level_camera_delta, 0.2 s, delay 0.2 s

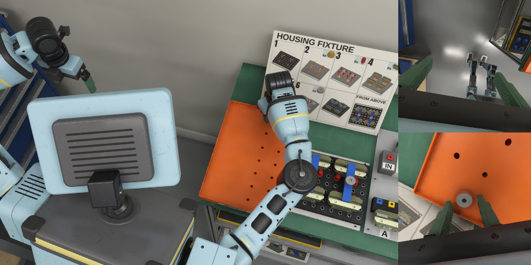R 159 1240 680, 0 100 0, -89 0 -45, 43. L -439 933 644, 0 100 0, 94 0 -35, 110. Base. Camera 1294, -7 89 45, 100 8 0

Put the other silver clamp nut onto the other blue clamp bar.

R500517500500500500497 L500500500 B500500500
